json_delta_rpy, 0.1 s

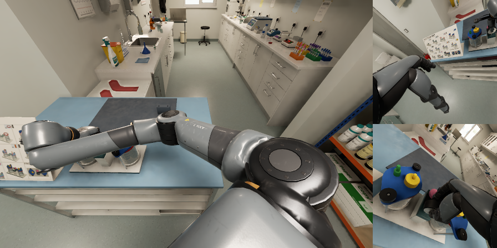R 626 52 158, 0 0 -100, 73 -68 0, 16, tips 15 29 123, 25 60 124, 6 63 124, -14 43 56. L 371 481 404, 0 0 -100, -100 0 0, 96, tips 17 13 122, 29 -106 123, 6 -107 125, -18 -107 121. Base. Head -38 45. Camera 115 -50 630, 56 -44 -71, -62 -79 0

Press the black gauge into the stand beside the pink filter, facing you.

{"right": {"grip": 0.01}}
